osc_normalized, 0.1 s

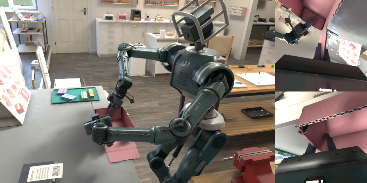R 486 -85 41, 47 0 -88, 1 100 0, 32. L 571 117 134, -5 -97 -24, 96 1 -27, 3. Base. Camera 684 1080 688, -28 -88 -39, -96 28 5

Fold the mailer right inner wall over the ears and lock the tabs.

[-0.001, -0.014, 0.004, 0.000, 0.000, 0.000, 0.60, 0.000, 0.000, 0.000, 0.000, 0.000, 0.000, 1.00, 0.000, 0.000, 0.000]
